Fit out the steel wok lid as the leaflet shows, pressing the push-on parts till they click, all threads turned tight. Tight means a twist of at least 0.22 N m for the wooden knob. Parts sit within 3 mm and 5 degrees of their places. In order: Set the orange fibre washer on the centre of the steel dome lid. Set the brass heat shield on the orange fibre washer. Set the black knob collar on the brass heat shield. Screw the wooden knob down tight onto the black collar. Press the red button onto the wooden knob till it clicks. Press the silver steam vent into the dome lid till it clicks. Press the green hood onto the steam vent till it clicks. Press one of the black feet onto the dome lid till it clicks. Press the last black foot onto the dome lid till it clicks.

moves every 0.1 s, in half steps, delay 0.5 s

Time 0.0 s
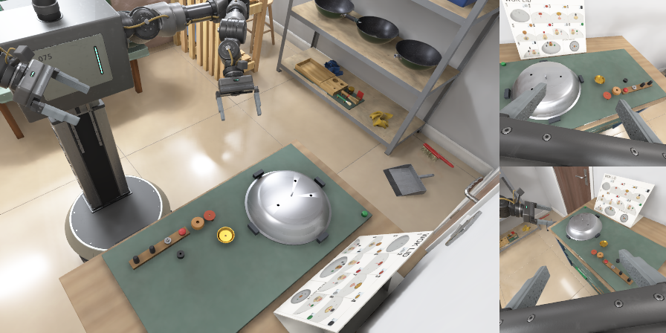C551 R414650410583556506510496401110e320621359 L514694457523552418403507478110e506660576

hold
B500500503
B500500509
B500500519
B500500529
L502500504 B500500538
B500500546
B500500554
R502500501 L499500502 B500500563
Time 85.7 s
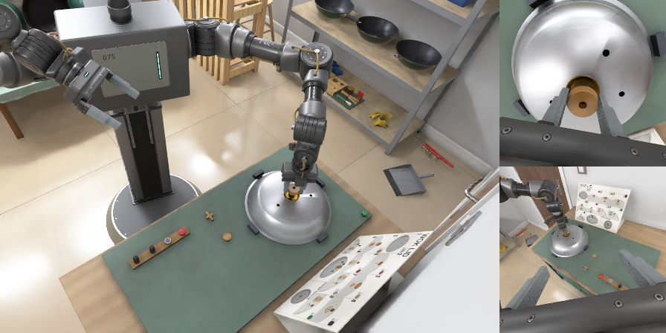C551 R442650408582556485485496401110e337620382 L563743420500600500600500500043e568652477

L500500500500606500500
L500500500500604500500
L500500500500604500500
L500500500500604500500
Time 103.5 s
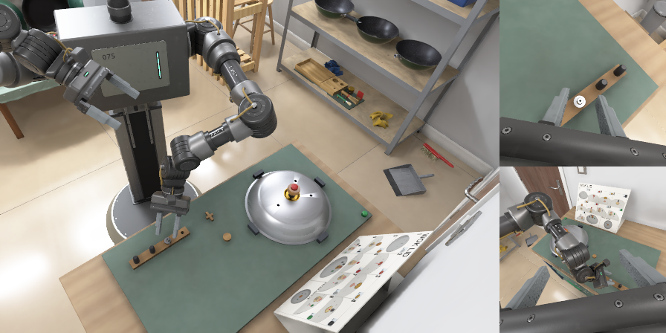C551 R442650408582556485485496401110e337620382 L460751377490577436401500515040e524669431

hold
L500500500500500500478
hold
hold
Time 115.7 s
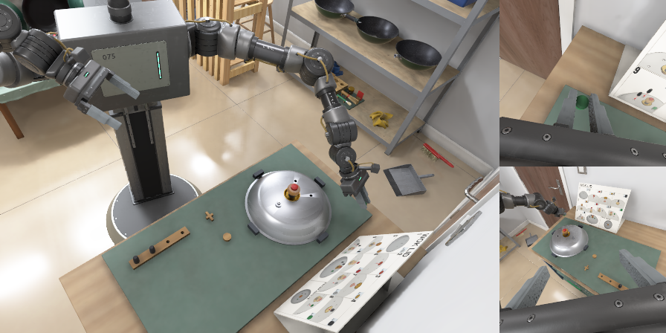C551 R442650408582556485485496401110e337620382 L627745413555573459440500420020e574664494

L385492502502512501500
L385498502502512501500
L382502502502510501500
L384502503500510500500
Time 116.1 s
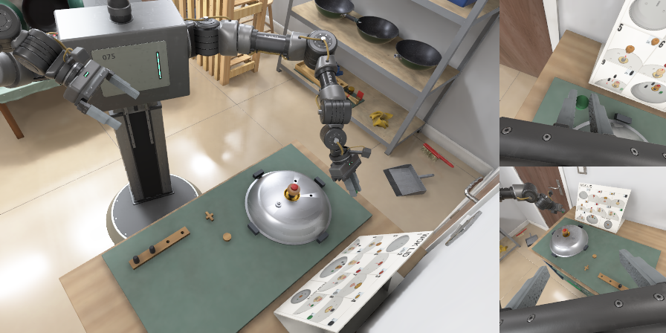C551 R442650408582556485485496401110e337620382 L611728413550573454433500426020e575655503

L382502502500510500500e487484449
L384504503502512501500e483484434
L388516501502512501500e478488424
L395532502502512501500
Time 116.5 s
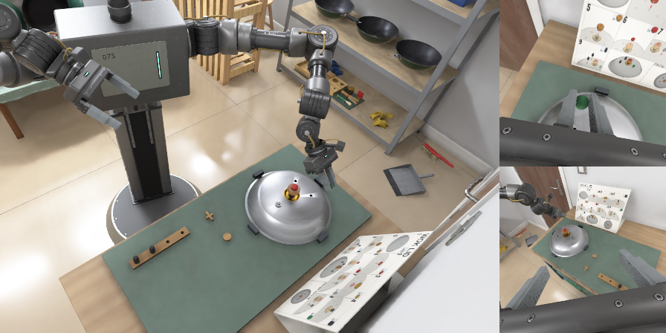C551 R442650408582556485485496401110e337620382 L588725413547573450427500432020e575652503

L428552502502512501500
L457562500500510500500
L484554501500506500500
L496534502
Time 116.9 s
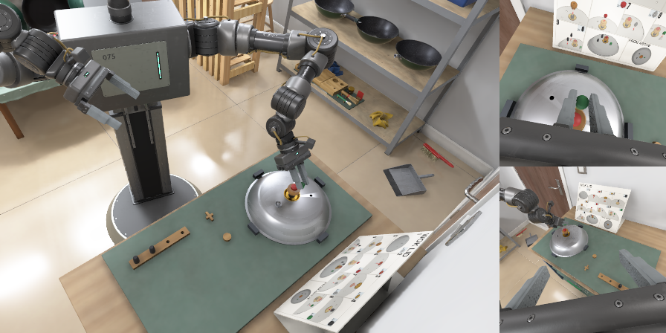C551 R442650408582556485485495401110e337620382 L565725414543573447422500437020e573649494

L499516502500502500500
hold
hold
hold
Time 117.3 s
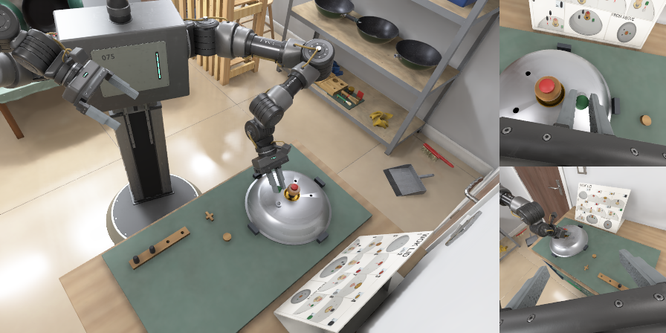C551 R441650408582556485485496401110e337620382 L549735414538574444417500444020e570653482

L502500501
L504500498
L506502489
L510502480
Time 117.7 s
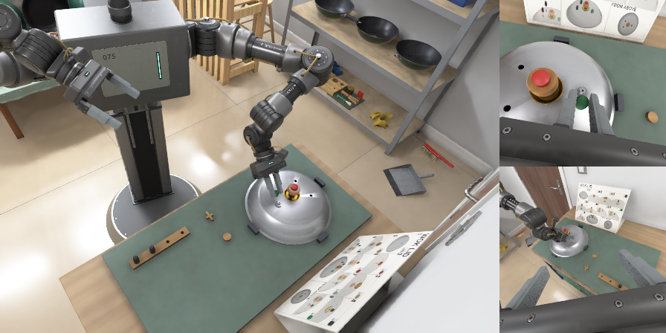C551 R442650408582556485485496401110e337620382 L548739414537573443416500445020e570657482

L513504477
L514504478
L509506485
L506508492
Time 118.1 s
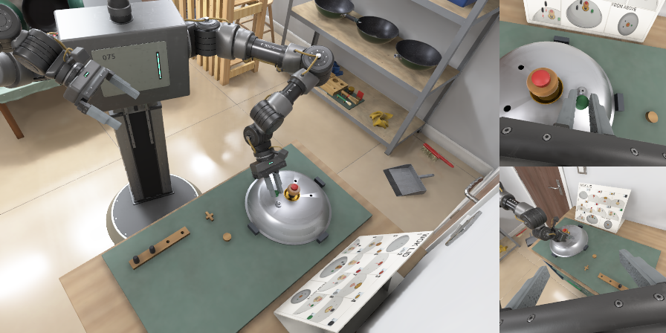C551 R442650408582556485485496401110e337620382 L549739414537573443416501445020e570657482

L502512497
L500516500
L499516502
L500518500e501508498
